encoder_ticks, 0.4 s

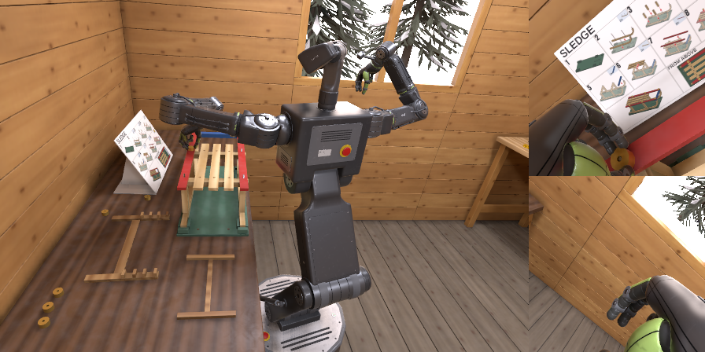R joints 84 77 -28 114 84 -115 38, 359 -403 479, 0 0 -100, 98 -18 0, 34, tips 15 22 125, 24 71 126, 6 72 126, -10 40 66, -22 39 60. L joints 109 65 -117 113 62 -97 122, 444 404 220, 1 0 -100, -26 -97 0, 18, tips 17 -31 124, 24 -63 125, 6 -65 125, -10 -40 61, -21 -40 55. Torso joints 457. Base. Camera -917 616 831, 80 -35 -48, -36 -93 7
2999,2923,1732,3345,3004,741,2479,34,15,22,125,24,71,126,6,72,126,-10,40,66,-22,39,60,3284,2790,720,3334,2751,939,3437,18,17,-31,124,24,-63,125,6,-65,125,-10,-40,61,-21,-40,55,457,0,0,2048

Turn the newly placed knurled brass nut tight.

2999,2922,1731,3344,3002,741,2479,35,15,22,125,24,72,126,6,71,126,-10,40,66,-21,39,59,3298,3001,736,3422,2666,1275,2835,3,14,-41,121,23,-58,123,6,-58,122,-10,-41,57,-21,-41,52,457,0,0,2048
